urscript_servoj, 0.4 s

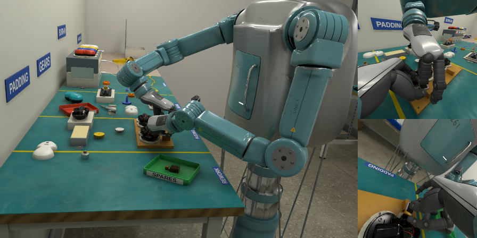R joints 68 25 -84 82 111 -87 -99, 355 -78 56, -15 6 -99, -87 47 16, 12, tips 17 39 125, 21 88 125, 6 45 63. L joints 12 12 -40 108 34 -51 33, 367 -73 42, -22 -67 -71, -94 34 -3, 16, tips 15 -26 124, 14 -69 126, 7 -45 63. Torso joints 323. Base. Camera 528 940 431, -20 -93 -31, -98 18 9
servoj([1.1927, 0.4349, -1.4641, 1.4301, 1.9427, -1.5220, -1.7266]) # right
rq_move(222) # right
set_thumb([0.017, 0.039, 0.125]) # right
set_index([0.021, 0.088, 0.125]) # right
set_middle([0.006, 0.045, 0.063]) # right
servoj([0.2033, 0.2137, -0.6940, 1.8909, 0.5956, -0.8903, 0.5731]) # left
rq_move(213) # left
set_thumb([0.015, -0.026, 0.124]) # left
set_index([0.014, -0.069, 0.126]) # left
set_middle([0.007, -0.045, 0.063]) # left
set_torso([0.323])
set_base([0.000, 0.000, 0.0000])

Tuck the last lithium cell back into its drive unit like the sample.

servoj([1.2073, 0.4536, -1.4777, 1.4571, 1.9604, -1.5145, -1.7200]) # right
set_thumb([0.018, 0.039, 0.125]) # right
set_middle([0.006, 0.045, 0.062]) # right
servoj([0.2689, 0.2192, -0.7273, 1.8902, 0.5949, -0.9518, 0.5401]) # left
rq_move(253) # left
set_thumb([0.016, -0.039, 0.121]) # left
set_index([0.016, -0.055, 0.123]) # left
set_middle([0.007, -0.045, 0.062]) # left
set_torso([0.324])
set_base([0.000, 0.000, 0.0001])
